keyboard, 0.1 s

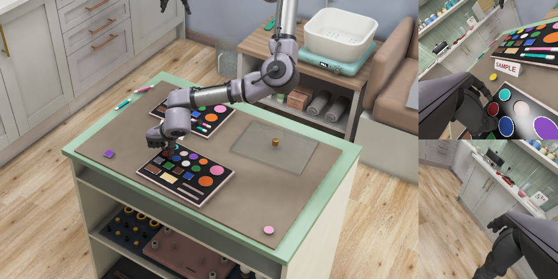R -140 1119 2164, 0 100 0, -97 0 23, 96, tips 15 -12 123, 26 105 124, 5 106 125, -16 106 122, -40 102 103. L -138 1183 1317, -1 100 0, 60 0 -80, 20, tips 14 -21 124, 22 -69 126, 5 -45 64, -12 -42 57, -28 -40 52. Base. Camera 1222, 0 65 76, 100 0 0

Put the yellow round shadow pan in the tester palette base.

L> x2
